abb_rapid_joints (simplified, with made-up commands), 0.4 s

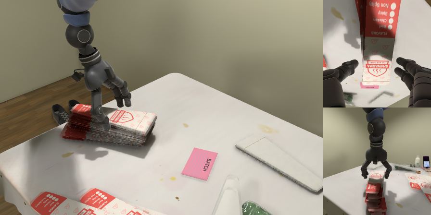R joints 104 38 -126 118 -73 -16 142, 688 -292 103, 18 -25 -95, 90 44 5, 102, tips 0 -63 177, 15 62 179, -15 61 178. Torso joints 697. Camera 142 -1059 731, 58 60 -55, 71 -70 0
MoveAbsJ [104.3,38.2,-125.6,117.8,-73.3,-15.8,141.6], v10, fine, tool0;
g_MoveTo 101.5;
Set_thumb [0.0,-62.8,176.6];
Set_index [15.2,61.9,178.5];
Set_middle [-15.2,60.6,178.2];
Set_torso [697.0];

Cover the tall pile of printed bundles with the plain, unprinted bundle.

MoveAbsJ [105.8,38.7,-125.1,118.6,-74.2,-14.4,141.6], v20, fine, tool0;
g_MoveTo 103.3;
Set_thumb [0.0,-63.5,176.4];
Set_index [15.2,63.1,178.4];
Set_middle [-15.2,61.6,178.0];
